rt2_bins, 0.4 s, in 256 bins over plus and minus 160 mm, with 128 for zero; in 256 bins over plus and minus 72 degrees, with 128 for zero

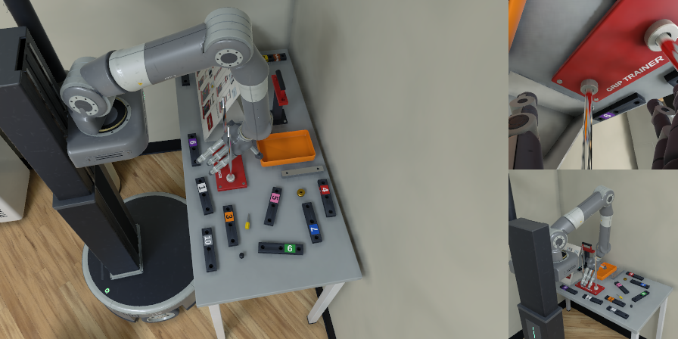R 409 82 808, -30 38 -88, -81 -59 2, 152, tips 0 -93 176, 30 113 167, 0 90 178, -30 125 156. Base. Camera 276 -771 1981, 15 53 -84, 97 -23 3

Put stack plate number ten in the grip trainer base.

0 124 134 130 133 131 129 0 128 128 128 128 132 125 128 128 128 128 128 128 128 128 128
